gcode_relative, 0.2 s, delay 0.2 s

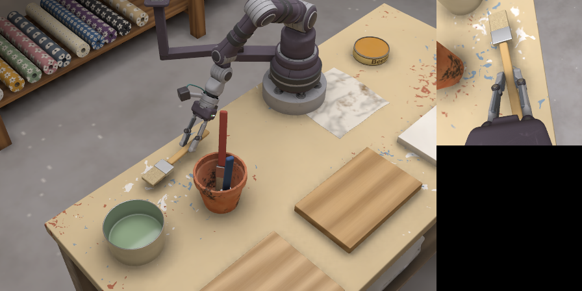R 230 -263 45, 48 -41 -77, -61 -79 4, 16. Camera 1229 -109 1102, -68 -6 -73, -5 100 -3

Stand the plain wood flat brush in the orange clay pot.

G91 G1 X19.5 Y-2.5 Z35.3 A-7.2 B10.3 C11.5 S0.4
